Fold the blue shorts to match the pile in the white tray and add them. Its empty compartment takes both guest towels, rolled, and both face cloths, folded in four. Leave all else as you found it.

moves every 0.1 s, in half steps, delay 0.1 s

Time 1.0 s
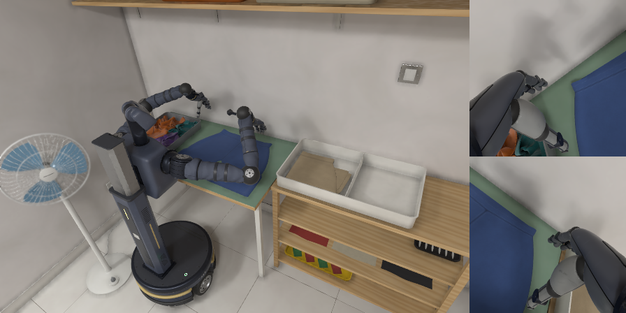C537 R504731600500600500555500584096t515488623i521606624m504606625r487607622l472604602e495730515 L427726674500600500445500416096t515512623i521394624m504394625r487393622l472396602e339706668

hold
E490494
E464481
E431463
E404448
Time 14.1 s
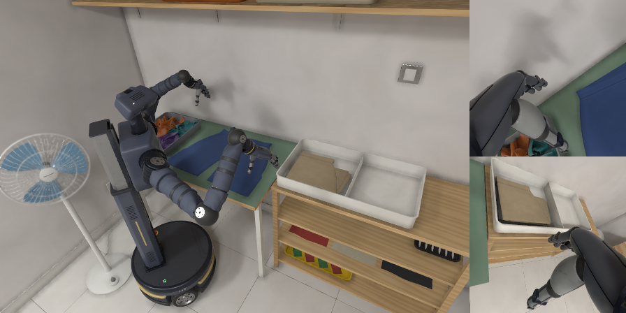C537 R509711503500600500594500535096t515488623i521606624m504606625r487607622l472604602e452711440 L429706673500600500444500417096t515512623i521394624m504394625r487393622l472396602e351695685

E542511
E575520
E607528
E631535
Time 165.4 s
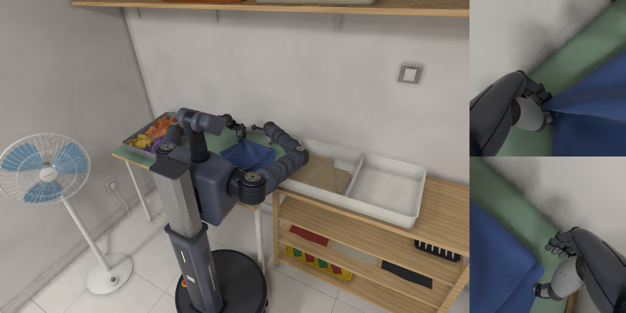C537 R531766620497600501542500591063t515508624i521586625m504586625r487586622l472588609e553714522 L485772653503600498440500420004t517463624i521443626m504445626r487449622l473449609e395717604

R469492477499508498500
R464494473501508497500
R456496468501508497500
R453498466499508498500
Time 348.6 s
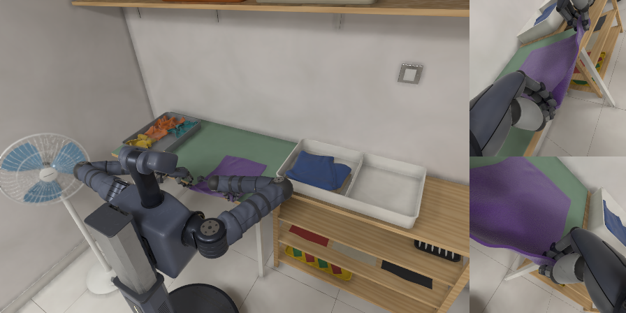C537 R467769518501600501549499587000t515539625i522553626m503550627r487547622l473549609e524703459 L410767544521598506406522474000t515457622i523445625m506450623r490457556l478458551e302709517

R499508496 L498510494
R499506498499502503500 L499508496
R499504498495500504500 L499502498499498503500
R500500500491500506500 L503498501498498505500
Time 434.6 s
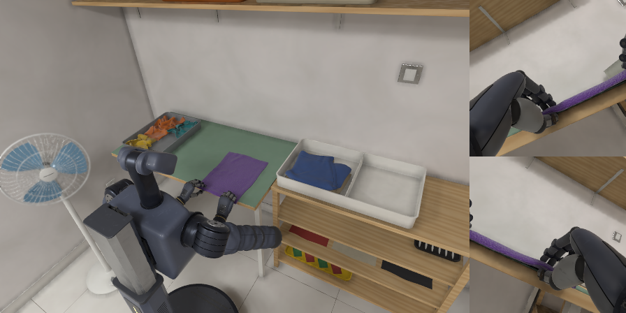C537 R464779530526540588522409535007t515534625i521557626m504556626r487553622l472560610e512754443 L429779552567540562478591465007t515468625i521446626m504446626r487443622l472441609e318767485

Rt500505500i500494500m500494500r500494499l500494500 Lt500490499m500507499r500506500l501506500
Rt500507499i500493499m500493499l501494500 Lm500507499r500506499l501506500
Rt500505499m501497499l501493499 Lt500489497i499506498m501504498r500506499l500505500
Rt501512496i499493497m501495497 Lt501482495i499510497m501507497
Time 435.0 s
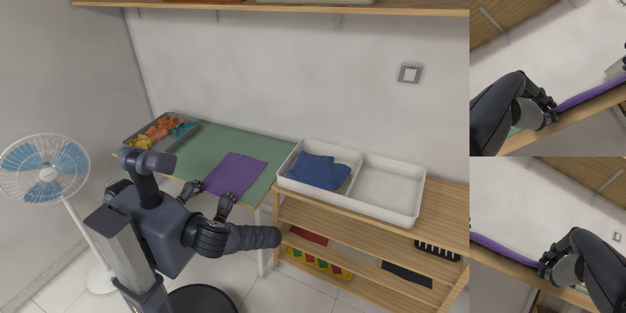C537 R464779530526539588521409534004t515534626i521553627m503552627r487549622l472554610e512754443 L429779552567540562478591465005t515468627i522448626m503448627r487448623l472448610e318767485

Rt501518494i499490496m501493496 Lt502477492i499513495m501508495
Rt501521493i499489496m501492496l500499500 Lr502505498
R500502500 L501502502m501508496
hold
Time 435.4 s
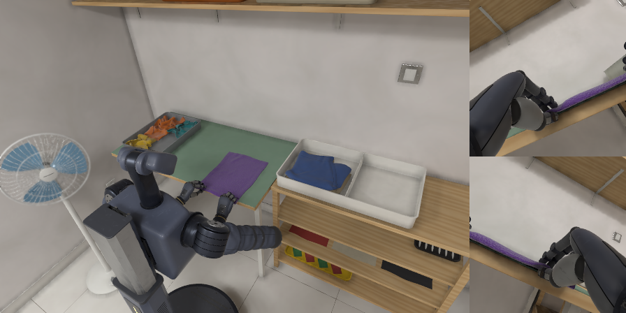C537 R464779530526539588521409534002t515535625i521552626m504552627r487549622l473549609e512754443 L429779552567540562478591465003t515467626i523449626m504449627r486449623l472451610e318767485

L500500500t501478493
R499502498
hold
R497500499
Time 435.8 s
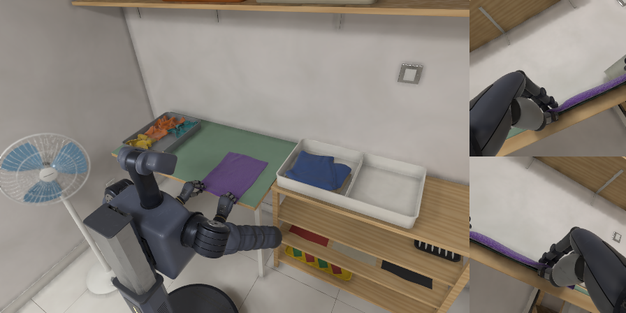C537 R464779530527539588521409534002t515536625i522552626m505553627r487549622l472549609e512754443 L429779552567540562478591465002t516466626i524450626m504449627r488450623l472451610e318767485

L499500498
hold
R497500497
hold
L499500498
R499500498
R499500496 L499500496502500499500r500503498
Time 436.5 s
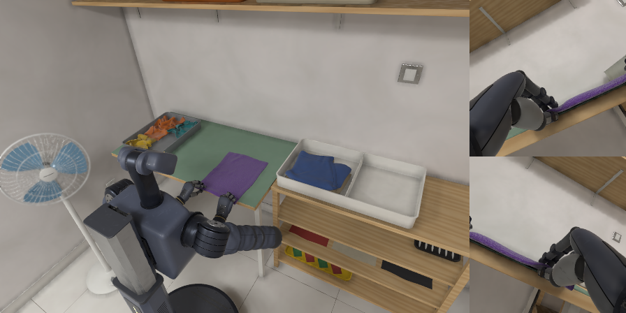C537 R463779530527539588521409534002t515536625i522552626m505553627r487549622l472549609e512754443 L429779552567540562478591466002t516466626i524449626m505449627r488451622l472451610e318767485

hold
hold
hold
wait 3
R500494500495502504500 L499496503493500503500
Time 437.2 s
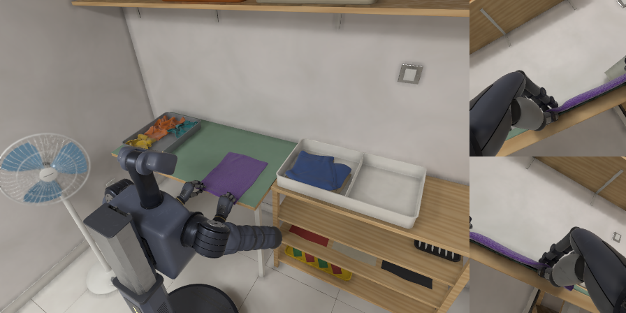C537 R463779529526539588521409535002t515536625i522552626m505553627r487549622l473549609e512755443 L428778552568539563478592466002t516466626i524449626m505449627r487451622l472451610e318767485

R501490502488502507500e508488503 L499490503486500508500
R501484504483500511500e514482503 L500486504483498511500
R504482505479500513500e516482502 L502482506481498512500e503506486
R505480507477502513500 L504478505479500513500t501482494i496510496e490486528
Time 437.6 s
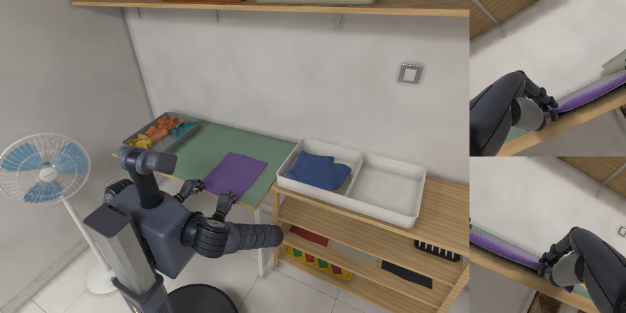C537 R463776530524552582528415545002t515536625i522552626m505552627r487547621l473549609e514752443 L429776553564551557472585455001t515466626i524450626m505450627r488453621l472451610e318768481

R506480509476502514500 L505478507476500514500t500486496i497508497m500505497r500499500e478462569
R506482509476500514500 L506484509474500517500t501487496i497507497e479448588
R508484510476500514500 L506488509474500517500t501485496i498509497e486444590
R508486510476502514500 L506488509474498517500t501484496m500505498
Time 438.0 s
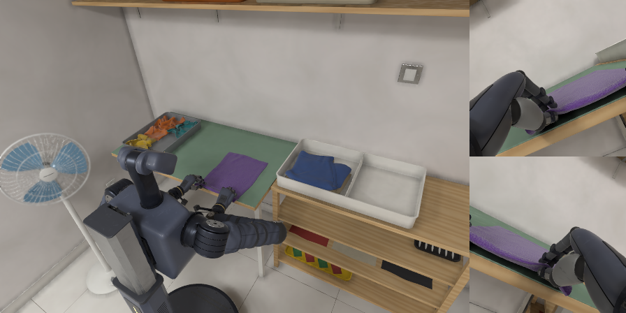C537 R464774531519566573536426557002t515536625i522552626m505552627r487547621l473549609e517748444 L429773554558565548464574443002t514466626i522449626m504450626r488452621l472451610e315761493

R506488510476502514500 L506490509474498517500t502482495i499510496m500506498
R506490510474500515500 L506490509474500517500t502481494i499511496m500506497
R508490510474500515500 L506492510474500517500t502479493i498512495
R509490511476500514500e509474511 L507492512474500517500m501506497
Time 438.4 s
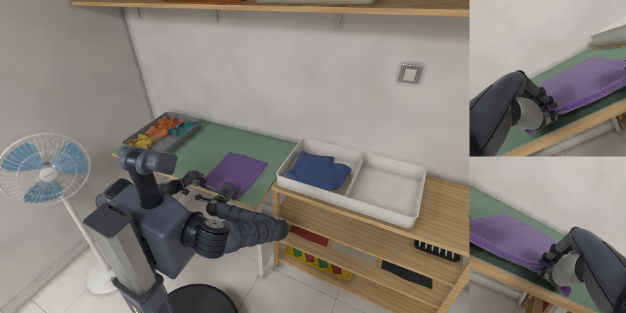C537 R465772533511580559544443570001t515536625i522552626m505552627r487547621l473549609e519745445 L430772555549580535457557430001t514466626i522449626m504451626r488452621l472451610e315752509

R510492513476500514500e508474514 L508492514474500517500t502480494i498511496
R510492515474500515500e506474515 L510492513474500517500t503479493i499512495
R508494514474500517500e505478513 L510494513474500517500
R508494514474502517500e503478514 L510494515474500517500t503478493
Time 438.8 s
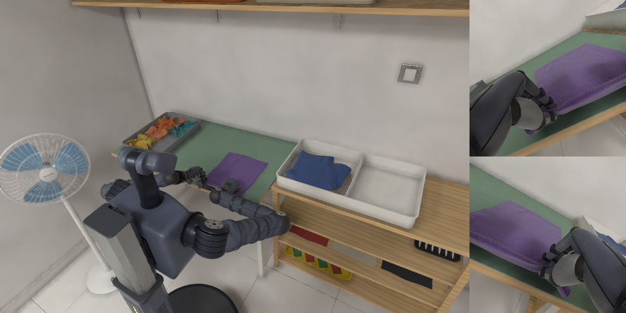C537 R467771536500591540550465579001t515536625i522552626m505552626r487547621l473549609e521738449 L432771558537591517451535420001t513466626i520449626m504451626r488452621l472451610e322745521

R510494515474502515500 L510494515474500517500t503481494i500510496
R510494515476500514500 L510494515474500517500
R510498515476500514500 L510498513474500517500t503483495m500505498
R510500515474500515500 L510498515476500516500t502486496i499508497m500504498
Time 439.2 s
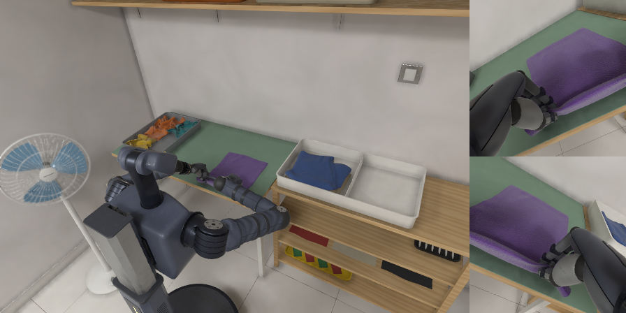C537 R469770538491596525553484583001t515536625i522552626m505551626r487547621l473549609e521735451 L434770560526597502448515416001t514466626i522449626m504451626r488452621l472451610e328743527

R510500515474500515500 L510500515476500516500
R511500517476500514500 L510502515476502516500
R513502516476500514500 L511504517476502516500
R510504515474500515500e491480521 L511504517474500517500
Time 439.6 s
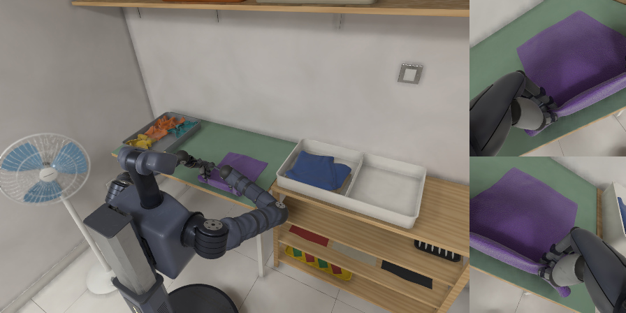C537 R471770541480598506554506584001t515536625i522552626m505551626r487547621l473549609e520732454 L435770563514598484446494416001t514467626i522450626m504451626r488452621l472451610e337741532

R510506515474500515500 L513504516474500517500
R511506517476500514500 L510506515476500516500
R510506515476498514500 L510508515476500516500
R510506515476500514500 L510508513476500516500
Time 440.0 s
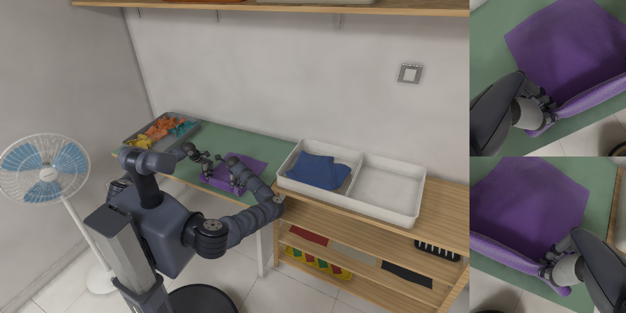C537 R472771543469594487551528581001t515536625i522552626m505551626r487547621l473549609e517729459 L437772566502594465449471419001t514467626i522450626m504451626r488452621l472451610e348740537

R510510513476500514500 L510508513476500516500e549478519
R509510511476500516500 L510508513476500516500e546474518
R509512511476500516500 L507510512476500516500
R509514511476500514500 L506514510476500516500
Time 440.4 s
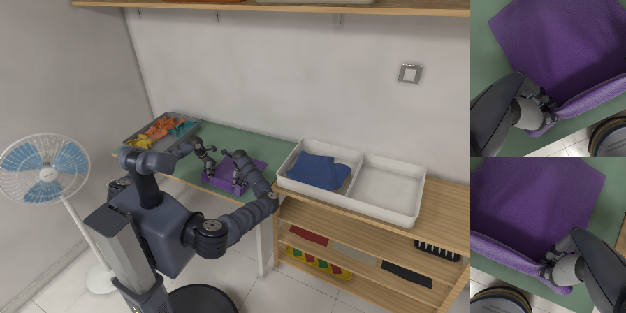C537 R474774546457584468546551573001t515536625i522552626m505551626r487547621l473549609e510727466 L439774568490584447454449428001t514467626i522450625m504451626r488452621l472451610e361735541

R506514510476500514500 L507514512476500516500
R506512509479500513500 L506512509479500513500
R504510505484500509500 L504508505487500510500
L503504503493500505500
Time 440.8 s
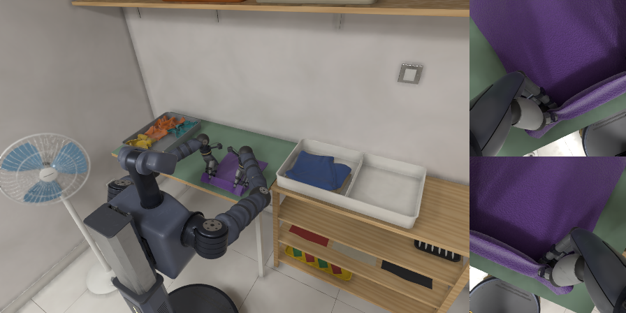C537 R475776547450575457540565564001t515536625i522552626m505551626r487547621l473549609e504725471 L440776569483574435459435436001t514467626i522450625m504451626r488452621l472451610e370733542

R500500500498500501500
hold
L500500500500500500500
hold
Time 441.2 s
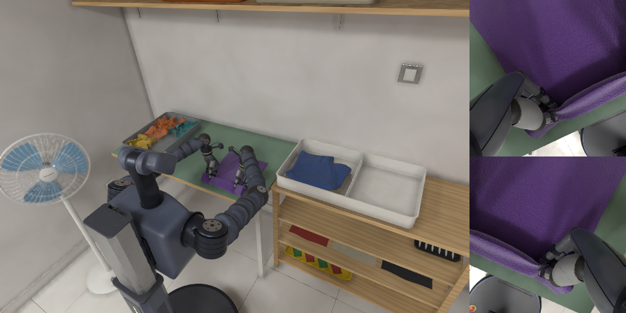C537 R475776547449573455540567563001t515536625i522552626m505551626r487547621l473549609e501725473 L440776570482573434460433437001t514467626i522450625m504451626r488452621l472451610e373733542

hold
R500498500504500499500 L500498500504500499500
R501496502507500495500t501516495i499492497m500496498r500502501l499502500 L500496500509500494500t502488496i499504498m500501499r500497501l500498500
R503494501512500493500t500507497i499503500m499503499r500509501l499507501 L500494500512500493500t501494498i500497500m500494500r500492501l499492501
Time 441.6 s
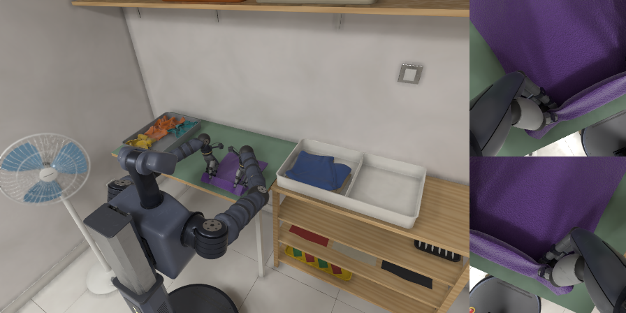C537 R475776548450575457541564565001t515536625i522552626m505551626r487547621l472549609e502725472 L440776570483575436459436436002t514467626i521450625m504451626r488452621l472450610e371733542

R503494503515500490500t500498499i499508499m499509499r499514501l499513501 L503492501516500491500t501500498i500487501m500488500r500492500l500487500
R503494503517500489500t500496499i499512500m500510499r500510500l500514500 L503492503518500491500t501502499i500489500m500488500r500489500l500490500
R503496503517500489500t500494500i500508499m500509500r501508500l501509500 L503494503517500489500i499490499m500491499r500491500
R503498503518500491500t500496500m500504500l501504499 L503498501517500489500i499497499m500496500l501496499
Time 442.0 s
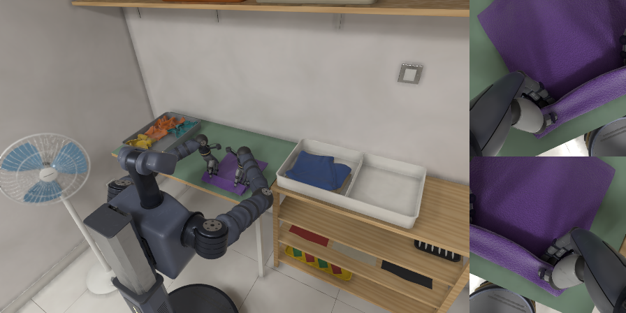C537 R476775549456583465545554571013t515534624i521561626m504560625r487559622l472562610e506726470 L441775571487582445455445429013t515467624i521439626m504439625r488441621l472439610e367734541

R503498503518500491500t500499500i500500499m500501500 L501498502517500489500m500499500r500498500
R503498501518500491500i500499500m500499500e521502483 L501498504517500489500
R501498502518500491500 L501500504516500487500m500501500
R501500504518500491500 L503500503516500487500
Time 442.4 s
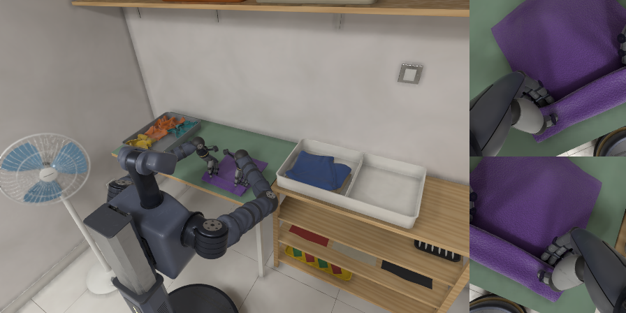C537 R477775550462590477548541578017t515531624i521563625m504563625r488562622l472564609e511727466 L442775572495590456451459423016t515469625i521437625m504437625r488437621l473436609e361736540

R501502504518500491500 L503502501517498489500
R503502503518502491500 L501502504517498489500
R503504501518502491500 L501504504517500489500
R503504501514500492500 L503502501513500490500
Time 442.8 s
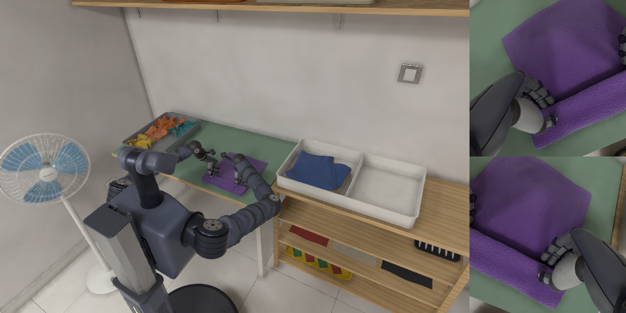C537 R478775551470595491552524582016t515531624i521562625m504562625r488562622l472564609e515729461 L443775573504595469448476418016t515469625i521437625m504438625r488437621l473436609e354739538

R501502502509500494500 L500502500508500493500
hold
R500500500502500499500 L500502500
hold
